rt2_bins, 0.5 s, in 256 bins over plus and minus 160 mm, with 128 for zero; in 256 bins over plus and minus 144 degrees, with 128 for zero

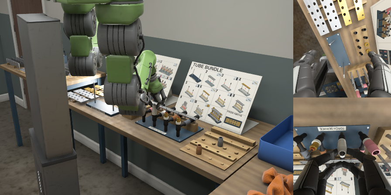R 432 181 974, 31 10 -95, -29 96 1, 13, tips 17 -14 146, 18 15 146, -18 4 143, -18 -5 143. L 303 589 1067, 0 0 -100, 100 -9 0, 126, tips 18 74 147, 18 -74 147, -18 -74 147, -18 74 147. Base. Camera -263 -995 1529, 44 82 -35, 88 -48 0

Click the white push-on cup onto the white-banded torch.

0 127 128 131 128 128 128 255 128 122 132 128 135 135 128 135 134 128 122 134 128 128 128 128 128 128 0 128 128 128 128 128 128 128 128 128 128 128 128 128 128 128
